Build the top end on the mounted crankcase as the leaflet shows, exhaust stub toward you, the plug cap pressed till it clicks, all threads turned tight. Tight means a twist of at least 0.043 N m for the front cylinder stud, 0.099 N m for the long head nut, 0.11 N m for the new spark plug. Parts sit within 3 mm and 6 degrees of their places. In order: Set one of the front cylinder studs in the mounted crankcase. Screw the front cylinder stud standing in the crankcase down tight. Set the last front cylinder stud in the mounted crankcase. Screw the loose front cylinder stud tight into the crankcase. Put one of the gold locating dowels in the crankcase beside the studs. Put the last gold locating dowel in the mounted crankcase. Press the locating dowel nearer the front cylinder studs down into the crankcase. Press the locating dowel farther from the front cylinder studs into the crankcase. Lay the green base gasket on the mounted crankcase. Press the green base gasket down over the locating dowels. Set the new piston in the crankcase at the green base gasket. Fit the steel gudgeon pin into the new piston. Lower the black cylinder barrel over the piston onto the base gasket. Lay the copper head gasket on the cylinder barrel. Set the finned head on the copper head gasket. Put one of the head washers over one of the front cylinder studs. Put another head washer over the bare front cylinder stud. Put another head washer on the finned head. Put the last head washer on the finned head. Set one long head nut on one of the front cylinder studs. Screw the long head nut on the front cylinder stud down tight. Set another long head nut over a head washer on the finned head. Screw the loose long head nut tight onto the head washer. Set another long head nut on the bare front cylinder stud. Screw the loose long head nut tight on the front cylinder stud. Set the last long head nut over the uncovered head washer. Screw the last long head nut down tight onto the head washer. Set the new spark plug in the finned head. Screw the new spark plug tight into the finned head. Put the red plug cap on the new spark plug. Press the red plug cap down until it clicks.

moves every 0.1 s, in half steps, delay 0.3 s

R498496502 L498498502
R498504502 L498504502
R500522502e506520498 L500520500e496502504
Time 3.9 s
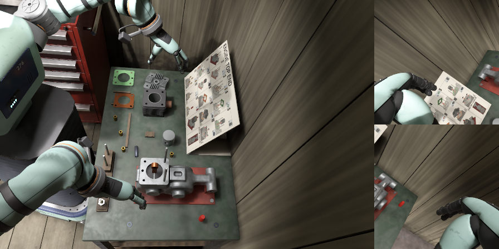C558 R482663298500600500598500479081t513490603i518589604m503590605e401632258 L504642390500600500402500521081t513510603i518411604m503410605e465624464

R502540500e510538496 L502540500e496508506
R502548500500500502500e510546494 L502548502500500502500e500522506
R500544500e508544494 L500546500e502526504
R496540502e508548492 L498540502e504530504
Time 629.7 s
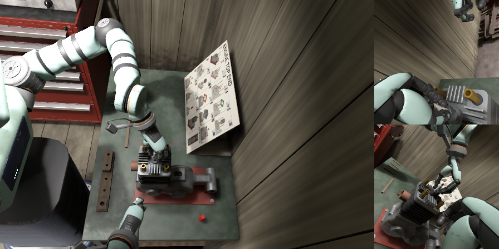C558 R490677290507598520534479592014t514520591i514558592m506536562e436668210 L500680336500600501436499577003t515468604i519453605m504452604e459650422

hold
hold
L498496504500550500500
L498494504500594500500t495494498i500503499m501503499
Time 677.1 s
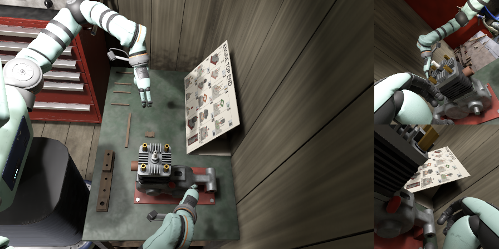C558 R528706310508598515547483587021t513516590i513563592m505537562e460688239 L488676382508598481461521590031t513482605i520439605m505439605e424656459

R490510518507490509500t500501500i500498499
R483522534514482517500t501504499i501496498m500500499
R480528541516480522500t500501500i500499500m501500500
R479530543516478524500t500503500i500497500m500500499
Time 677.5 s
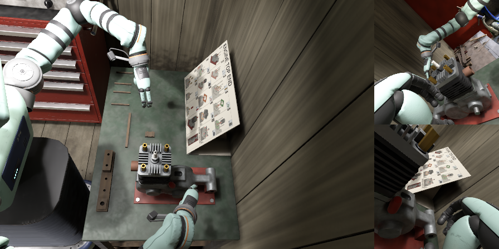C558 R527708311504598518544482588021t513516590i514562592m505537562e461689240 L488676382508598481461521590031t513482605i520439605m505439605e424656459

R480530541516478522500t500499501i500500501m500500501
R480526537515482520500t500500501
R486512522509490510500i500501500
R493500506503496503500
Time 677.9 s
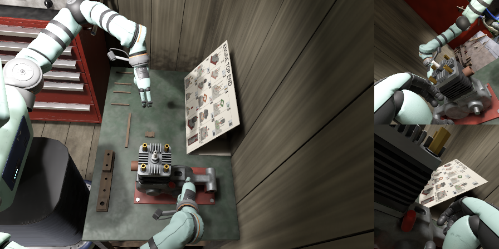C558 R523715321484594529533478592017t514519590i514559591m505537562e464694250 L488677382508598481461521590031t513482605i520439605m505439605e424656459

R496496498t500500499
hold
hold
hold
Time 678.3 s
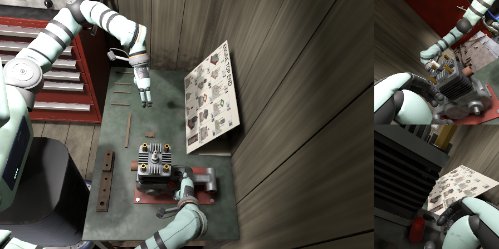C558 R521717324477592532530476592017t514518591i514560591m505537563e464695253 L488676382508598481461521590031t513482605i520439605m505439605e424656459

hold
R485504504
R472512510
R470510509
R473504506
R483500504
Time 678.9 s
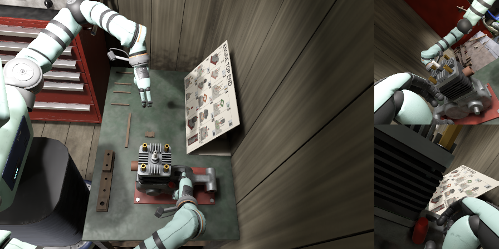C558 R519718326477592532530476592017t514519590i514560591m505537563e463697251 L488677382508598481461521590031t513482605i520439605m505439605e424656459

hold
hold
Rt500502500i500498500
Rt501505500i501495500
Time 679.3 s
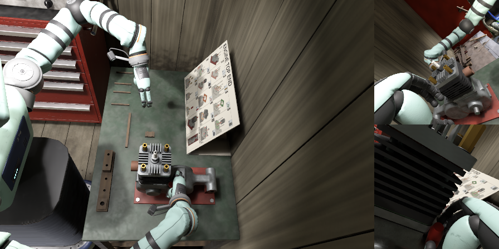C558 R515719327477592532530476592017t514519590i514560591m505537563e462699250 L488676382508598481461521590031t513482605i520439605m505439605e424656459

hold
Ri500495500
Rt500502500i500495500
Rt500502500
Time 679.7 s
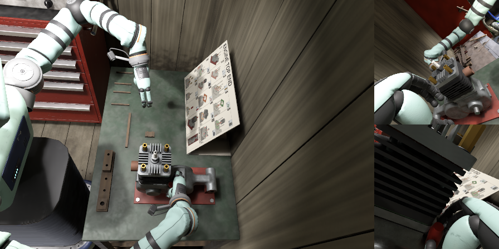C558 R515719327477592532530476592012t514522590i515556591m505537563e462699250 L488677382508598481461521590031t513482605i520439605m505439605e424656459

Rt500500501i500500501
Rt500501499i500498498m500500499
Rt500504498i501495497m500500497
Rt501507497i502492496
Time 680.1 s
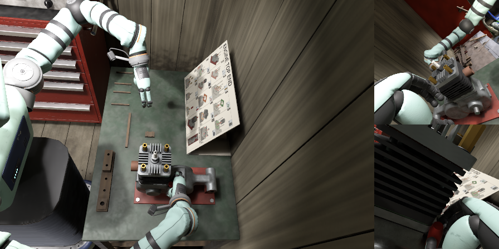C558 R515719327477592532530476592009t514524591i515553592m505537563e462699250 L488677382508598481461521590031t513482605i520439605m505439605e424656459

Ri501493497m500500497
Rt501508497i501492497m500500497
hold
Rm500500497
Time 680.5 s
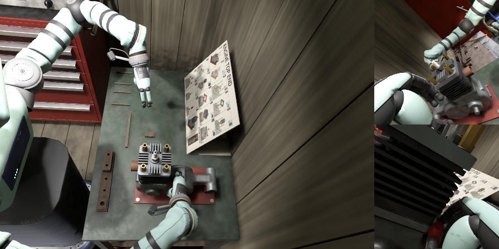C558 R515719327477592532530476592008t514524590i515552591m505537560e462699250 L488677382508598481461521590031t513482605i520439605m505439605e424656459

hold
R499496497
R504486495m500500498
R511476494
R514466493
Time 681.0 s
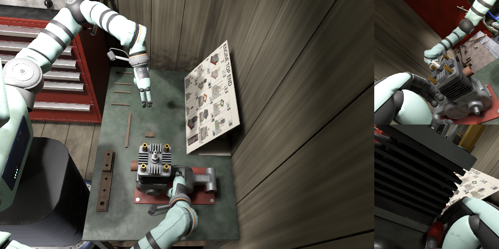C558 R515719327477592532530476592007t515525590i515552591m505537556e462699250 L488677382508598481461521590031t513482605i520439605m505439605e424656459

R511456494499502502500m500501498
R503436497496506505500
R495420502494510508500
R489414504494512508500
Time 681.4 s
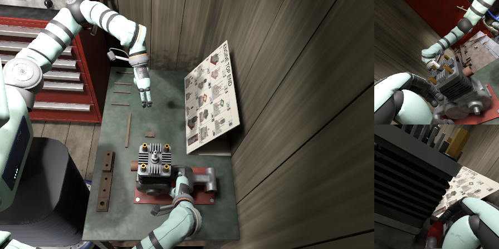C558 R518714326477592531530476592007t515525590i515552591m505537555e464694251 L488677382508598481461521590031t513482605i520439605m505439605e424656459

R489410504494512508500
R489412504496510509500
R489412504496510509500
R489412504495512511500
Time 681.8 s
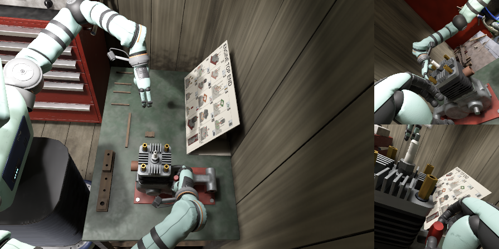C558 R518697326474592529538482591008t515525590i515552591m505538553e466682250 L488676382508598481461521590031t513482605i520439605m505439605e424656459

R487414505493512510500
R478418510493512510500
R466426518495512511500
R449450528495512511500
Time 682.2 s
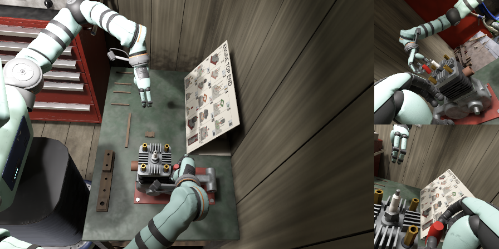C558 R516678327469591528547489587008t515525590i515552591m505538553e468669252 L488677382508598481461521590031t513482605i520439605m505439605e424656459

R436478533495512511500
R443502530499510508500
R458516521499506506500
R476514509
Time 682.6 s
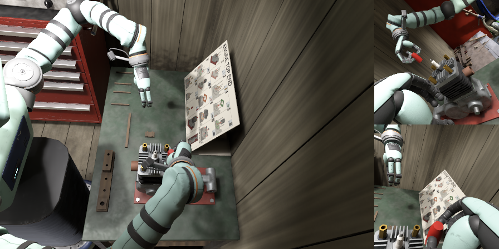C558 R507665333464589527556497583008t515525590i515552591m505538553e467661252 L488677382508598481461521590031t513482605i520439605m505439605e424656459

hold
hold
hold
R496502498504500500500
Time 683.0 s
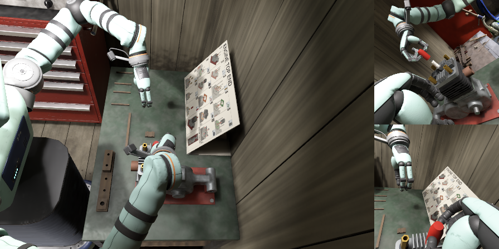C558 R500668337462588528559500581008t515525590i515552591m505538553e467662250 L488677382508598481461521590031t513482605i520439605m505439605e424656459

R497508497510500498500
R498510495
R499508497
R498508499
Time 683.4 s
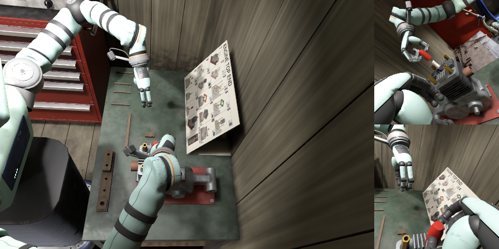C558 R499669337463588531559497581008t515525590i515552591m505538553e466664249 L488677382508598481461521590031t513482605i520439605m505439605e424656459

R496508498
R496508498
R498508499
R499508497
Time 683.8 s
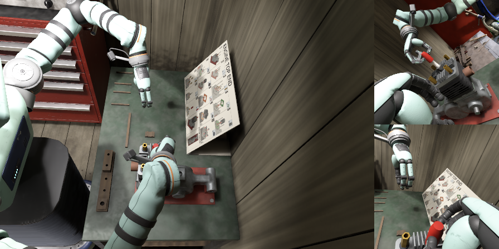C558 R500672337463587531559496581008t515525590i515552591m505538553e466666248 L488677382508598481461521590031t513482605i520439605m505439605e424656459

R499508497
R496508498
R496506498
hold
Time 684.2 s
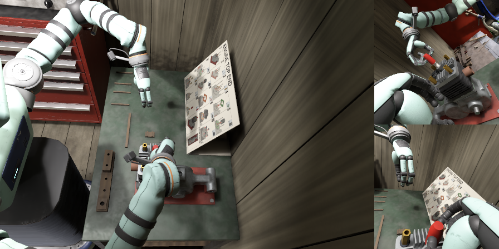C558 R500674337463587531559496581008t515525590i515552591m505538553e466668248 L488677382508598481461521590031t513482605i520439605m505439605e424656459

hold
hold
R496498498t501504499i501496499
Rt500499500i500499500
Ri500501500
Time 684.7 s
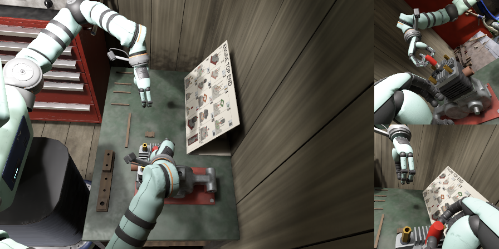C558 R500675337463587531559496581008t515525590i515552591m505538553e466668247 L488677382508598481461521590031t513482605i520439605m505439605e424656459

Rt500498500i500502500
Rt500498500i500503500
Rt499497500
Rt499492501i499508499m500499503
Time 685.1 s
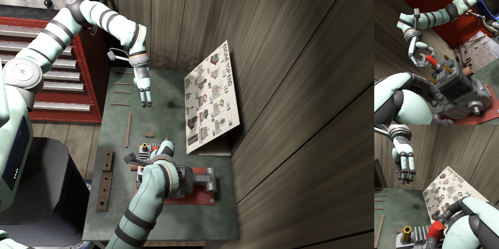C558 R500676337463587531559496581010t515524590i515554592m505538553e466669247 L488677382508598481461521590031t513482605i520439605m505439605e424656459

Rt499494500m500500505
Ri499506500m500500505
Rm500500505
R498486499m500499504
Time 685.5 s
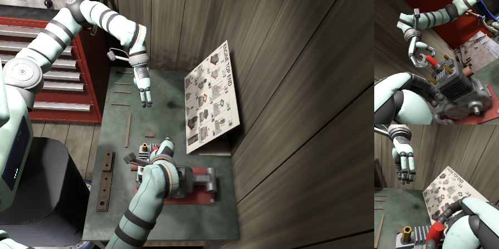C558 R500676337463587531559496581019t514517591i514560591m505537555e466669247 L488677382508598481461521590031t513482605i520439605m505439605e424656459

R498464499m500499504
R496450498
R496448498
R496460498
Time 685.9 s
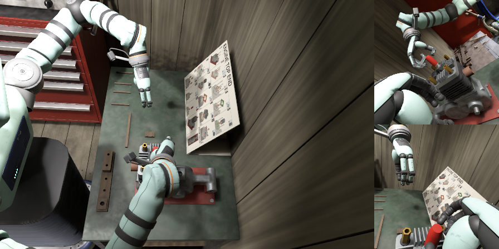C558 R500672337463587531559496581021t514516590i514562592m505537561e466666248 L488677382508598481461521590031t513482605i520439605m505439605e424656459

R499480497
R499494497
hold
hold
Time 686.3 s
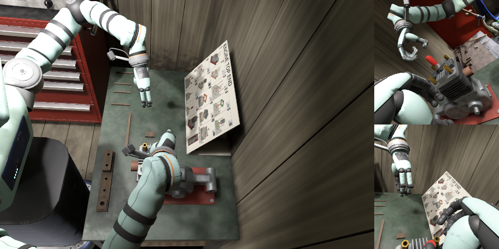C558 R500665337463587531559496581021t514516590i514562592m505536562e466662250 L488676382508598481461521590031t513482605i520439605m505439605e424656459

Rt503502501i500503501m500500501
Rt522513503i500515506m500499512
Rt538530497i501538502m498524538
Rt540546485i504547495m498568538
Rt522554473i508542485m499587515
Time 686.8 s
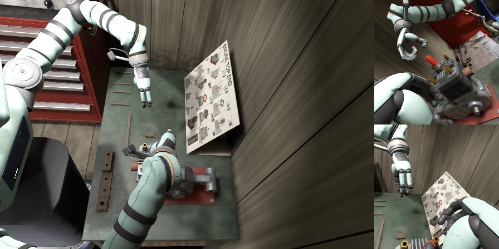C558 R500665337463587531559496581020t519518592i513566594m505536565e466662250 L488676382508598481461521590031t513482605i520439605m505439605e424656459

Rt499547472m500569491
Rt491530479i506510491
Rt491513491m500510492
Rt493506497m500507494
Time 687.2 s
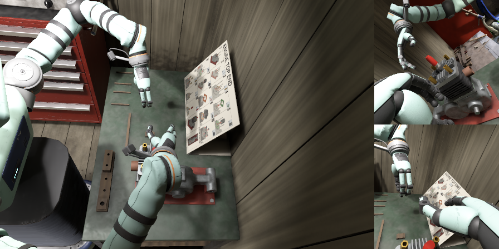C558 R500665337463587531559496581031t559572571i520617585m503615598e466662250 L488677382508598481461521590031t513482605i520439605m505439605e424656459

R497506501502502486500t495503500m500505495
R499522508503508462500
R501534513505512443500t498500501
R502540516507512433500
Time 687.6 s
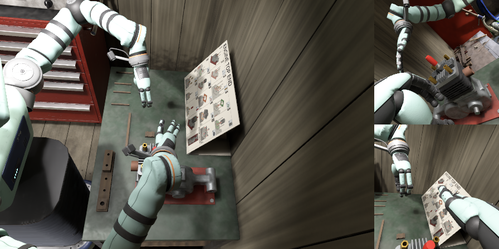C558 R500665337467589532559493580025t549587562i523620582m503628587e466662249 L488677382508598481461521590031t513482605i520439605m505439605e424656459

R500542515508512436500
R499544513505510448500
R499542508504506465500
R498538504
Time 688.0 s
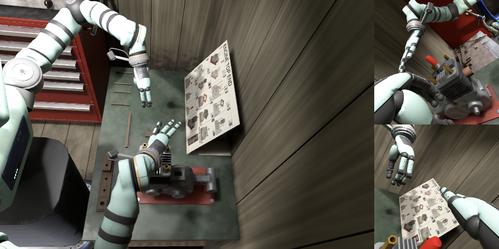C558 R502675341512592537556463574025t546587563i523620582m503628586e464672242 L488676382508598481461521590031t513482605i520439605m505439605e424656459

R498530499500500496500
R499518497
R499512497
R498510499
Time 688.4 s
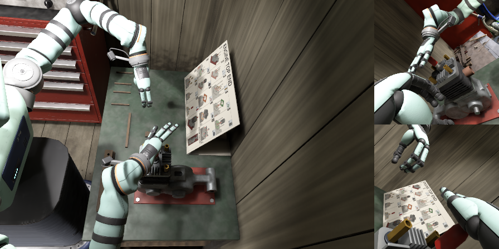C558 R502683342528588538551453572025t547587563i523620582m503628586e463681241 L488677382508598481461521590031t513482605i520439605m505439605e424656459

R498512499
R499514497
R501514498
R501512498
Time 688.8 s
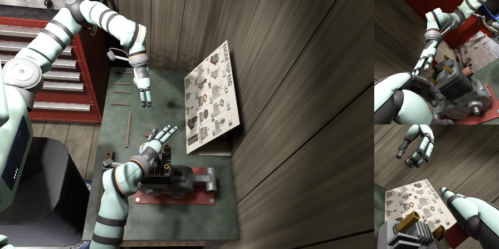C558 R502686342528588538551453572025t547587563i523620582m503628586e462682241 L487676382508598481461521590031t513482605i520439605m505439605e424656459

hold
hold
hold
hold
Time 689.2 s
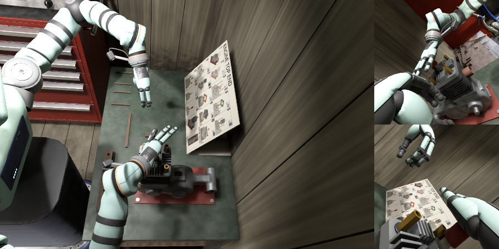C558 R502686342527589538551454572025t547587563i523620582m503628586e462682241 L487676382508598481461521590031t513482605i520439605m505439605e424656459

hold
R501492498
R501470498
R502450494503500499500
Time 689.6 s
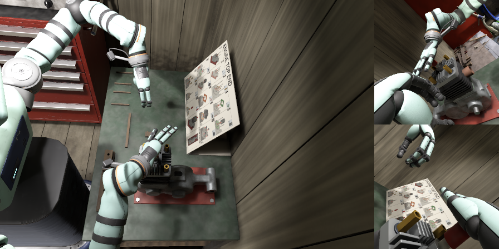C558 R502686342527589537551454572025t547587563i523620582m503628586e463682241 L487677383508598481461521590031t513482605i520439605m505439605e424656459

R503442484500498500500
R509454458497494503500
R517472429494490504500
R519484401489488506500
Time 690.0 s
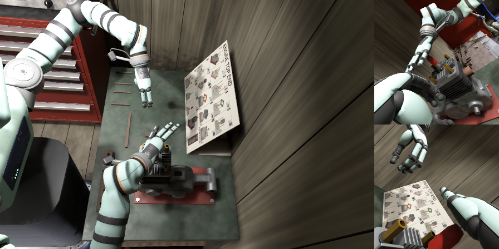C558 R504677341527589537551454573025t547587563i523620582m503628586e463676240 L488677382508598481461521590031t513482605i520439605m505439605e424656459

R511488385485484509500
R489492380485482509500
R467498384483484508500
R446506392483484508500
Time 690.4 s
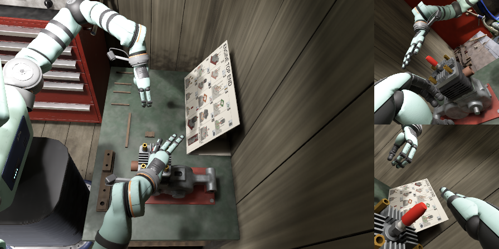C558 R507674321519593532546463581025t547587563i523620582m503628586e456671229 L488676382508598481461521590031t513482605i520439605m505439605e424656459

R435510404485484509500
R439510424486488507500
R451508446489492506500
R473506471494494504500
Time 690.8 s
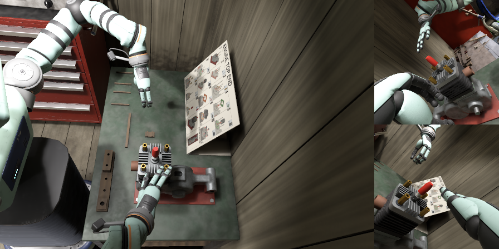C558 R497675297511596524537474589025t547587563i523620582m503628586e442668215 L488676382508598481461521590031t513482605i520439605m505439605e424656459

R491502492
hold
hold
hold
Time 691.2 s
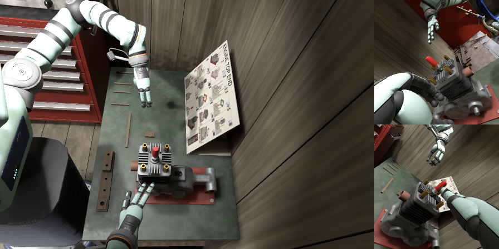C558 R490676290508598520534479592025t547587563i523620582m503628586e435667210 L488676382508598481461521590031t513482605i520439605m505439605e424656459

hold
hold
hold
hold
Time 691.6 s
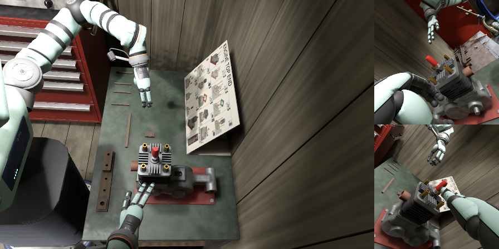C558 R490676290507598520534479592025t547587563i523620582m503628586e435667210 L488676382508598481461521590031t513482605i520439605m505439605e424656459

hold
R497498501
hold
hold
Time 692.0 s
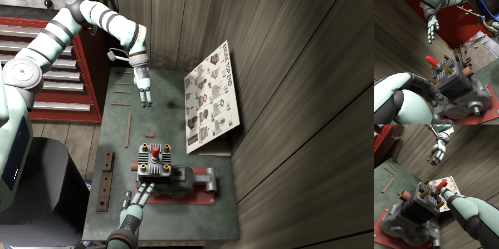C558 R490676290507598520534479592025t547587563i523620582m503628586e435667210 L488676382508598481461521590031t513482605i520439605m505439605e424656459

done
